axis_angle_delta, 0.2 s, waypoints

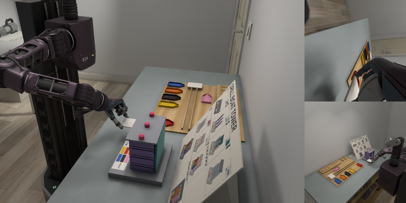R 456 -277 890, 60 12 -79, -17 99 2, 36, tips 13 5 104, 12 71 105, 5 38 53, -9 36 47, -18 35 43. Base. Camera 873 -1011 1419, -34 82 -47, 92 39 1

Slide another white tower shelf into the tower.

position: 0.6 -5.1 0.6; rotation: -0.09 -0.91 -0.41 1.2; gripper: 2.1; thumb: 0.1 1.3 -0.1; index: 0.1 -1.3 -0.1; middle: 0.0 0.0 0.0; ring: 0.0 0.0 0.0; little: 0.0 0.0 0.0
base: 0.0 0.0 0.0
